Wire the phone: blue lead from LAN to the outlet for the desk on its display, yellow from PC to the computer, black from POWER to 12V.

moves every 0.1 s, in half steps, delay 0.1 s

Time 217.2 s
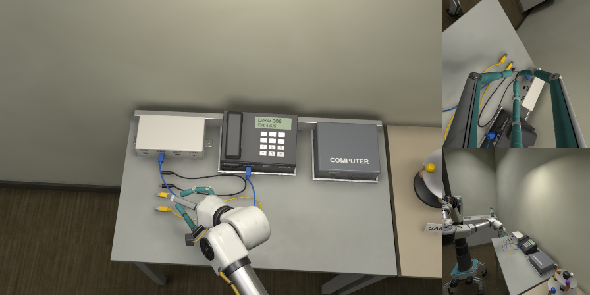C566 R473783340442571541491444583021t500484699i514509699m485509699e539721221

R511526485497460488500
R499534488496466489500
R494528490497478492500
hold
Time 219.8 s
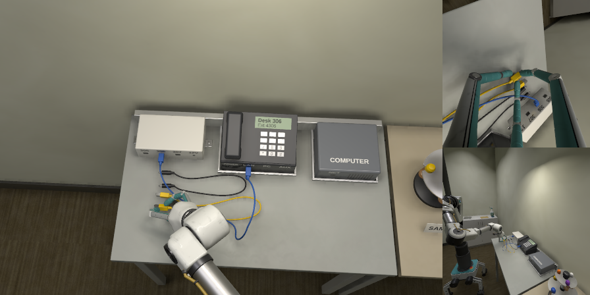C566 R460806340455582535461446575022t500484699i514509699m485511700e531732232

R499502511461500503500m500495500
R500502513459500507500
R501502512462498515500t500498501
R505502509466498524500m501499499
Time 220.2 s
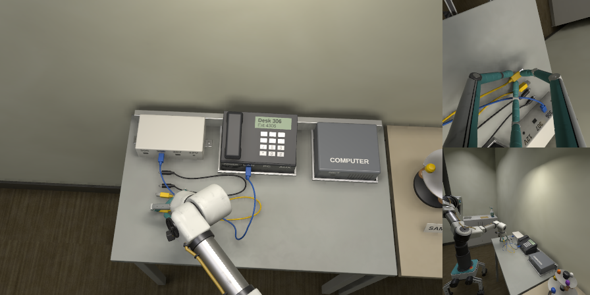C566 R461807340453586518462461584020t500485699i514509699m484507700e527731242

R505502504477498533500t500497501
R506506501488498539500t500497501m501500499
R505506498497498534500t500497501
R504504497500500522500m501500500
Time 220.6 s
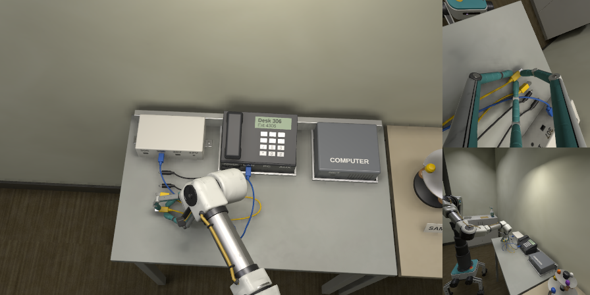C566 R461807341439579505466469589020t500484699i514509699m485507699e523732249

Rt500497501
hold
Rt500497501
hold
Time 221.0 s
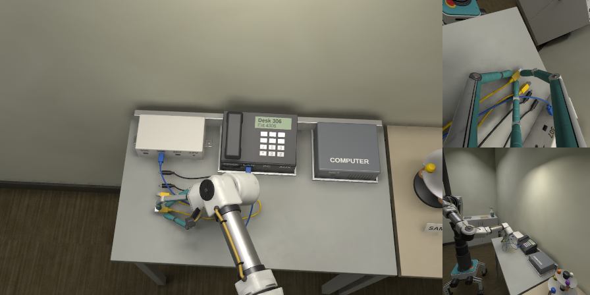C566 R461807341432573504469466589019t500484699i514509699m486508699e523733248

Rt500497501
Rt500496501m500500501
R495500497
hold
R495502497m500501500
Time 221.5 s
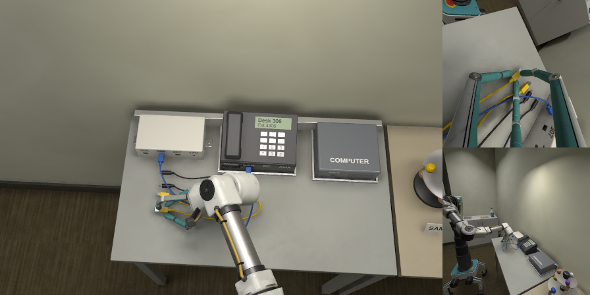C566 R461807341432573505469466589020t500484700i514509699m486508700e523733248

hold
hold
Ri494496501
hold
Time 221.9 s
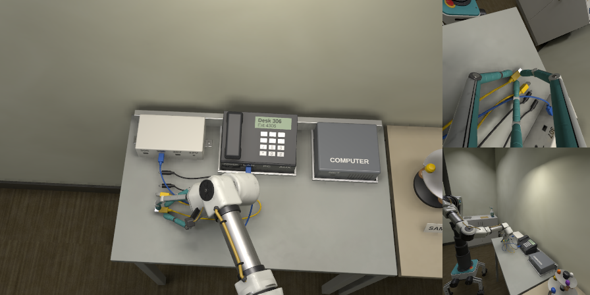C566 R461807341432573505469466589020t500483700i514509699m486509700e523733248

Ri495496500
Ri496497499
Ri496497498
Ri495496498
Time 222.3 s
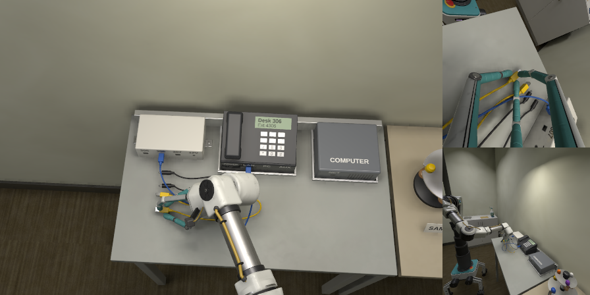C566 R461807341432573505469466589016t500483700i509505700m486509700e522733248

hold
Ri500499500
R496502498i502501501
Ri503502502
Ri505504502
Ri502502501
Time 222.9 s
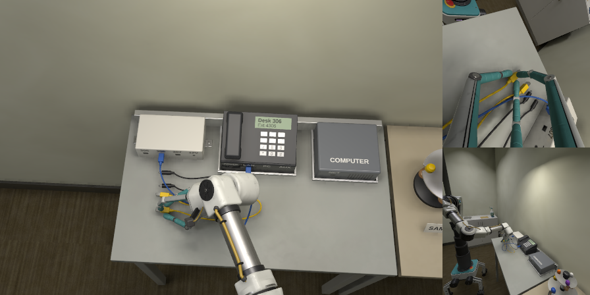C566 R461807341432573504469466589015t500483700i507504700m486509700e522733248

Ri499500500
Ri498499499
Rt500506500i498499499m513492495
Rt500510499i499499499
